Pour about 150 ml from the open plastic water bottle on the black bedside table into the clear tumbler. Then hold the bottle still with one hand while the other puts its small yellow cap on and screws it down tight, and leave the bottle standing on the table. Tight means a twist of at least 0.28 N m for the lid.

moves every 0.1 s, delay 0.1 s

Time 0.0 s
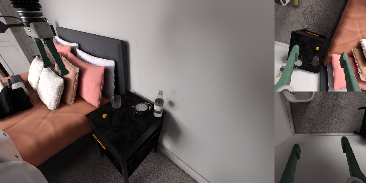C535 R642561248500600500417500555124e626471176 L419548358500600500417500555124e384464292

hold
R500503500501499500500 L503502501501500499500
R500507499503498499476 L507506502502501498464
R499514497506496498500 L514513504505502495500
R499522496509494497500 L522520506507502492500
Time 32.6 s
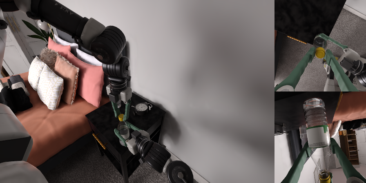C535 R481626347437531571425501434055e566620226 L484602344499600500577500436030e424481334

L500500500500546499500
L500500500500547499500
L500500500500548499500
L500500500500548499500
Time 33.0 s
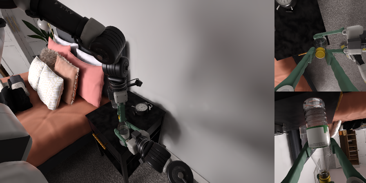C535 R482626347437531571425501434055e566620226 L484602344500600500515500401030e425479332

L500500500500548499500
L500500500500547499500e503497497
L500500500500544499500e500503501
L501501500500538499500e493513508
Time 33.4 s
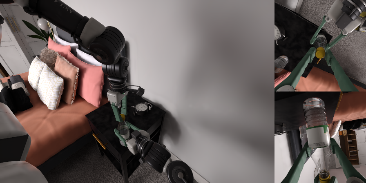C535 R482626347437531571425501434055e566620226 L484602345500600500447500415030e426478332

L500500500500530500500e490519512
L500500501500520500500e489519512
L500500501500512499500e492515508
L500500500500507500500
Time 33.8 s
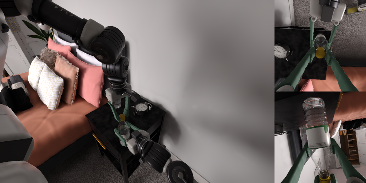C535 R482626348438531572425500434055e566620226 L485602345501600499423500437030e421485336

hold
L500501500
L499501501501501500500
hold
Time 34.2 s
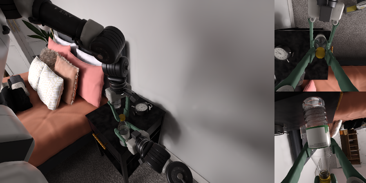C535 R482626348438531572424500435055e566620226 L484602344501600499421500438030e421485336

hold
L500501500501505500500e501504502
L500501500501508500500e500506503
L500501501501507500500
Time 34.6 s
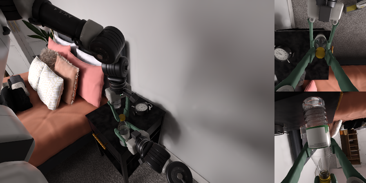C535 R482626348438531573424500435055e566620226 L485602344501600499418500442030e420487337

hold
hold
R500500499500498500535 L500501501501502501530
hold
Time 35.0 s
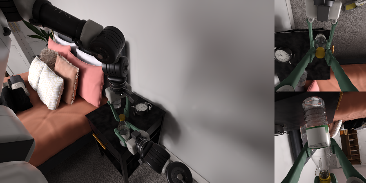C535 R482626348438530572424500435055e566620226 L485602344500600499418500443030e421487337

hold
hold
hold
hold
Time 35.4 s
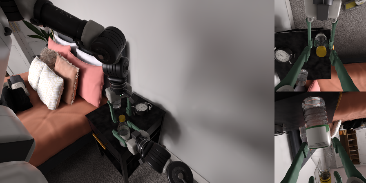C535 R482626347437531572425500434090e566620226 L484602345500600500417500445060e421486337

hold
hold
L500499500
R504499496 L500495499e496503501
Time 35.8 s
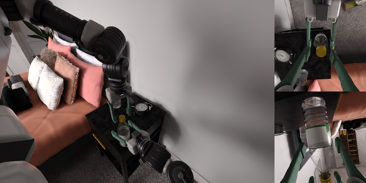C535 R482626347437531571425500434090e566620226 L484602345500600500417500445060e421486337

R509498490 L500490499e493504501
R515496482 L500482500e491501499
R520494475 L500474501e492494495
R524494472 L500471500
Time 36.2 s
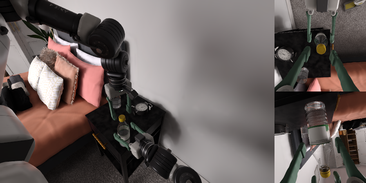C535 R488624340437531572425500434090e572623220 L484595344500600500417500445060e417486336

R523494473 L500472500
R517495480 L500480500
R510498488 L500488500
R505499495 L500495500
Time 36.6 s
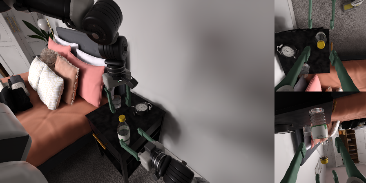C535 R496623331437531572425500434090e579625212 L484585345500600500417500445060e416482332

hold
L500500500
hold
hold
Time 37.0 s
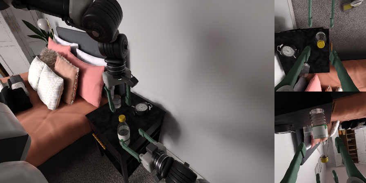C535 R497622331437531571425500434090e579625212 L484585344500600500417500445060e416481332

hold
hold
hold
hold
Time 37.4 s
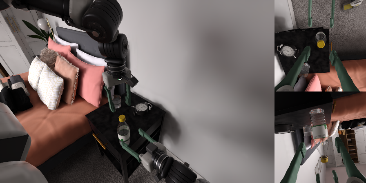C535 R496622331437531571425500434090e579625212 L484585344500600500417500445060e416481332

hold
hold
hold
hold
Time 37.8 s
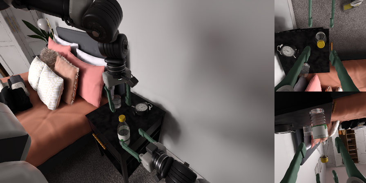C535 R496622331437531571425500434090e579625212 L484585344500600500417500445060e416481332

hold
hold
hold
hold
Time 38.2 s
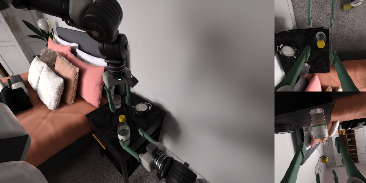C535 R496622331437531571425500434090e579625212 L484585344500600500417500445060e416481332

done
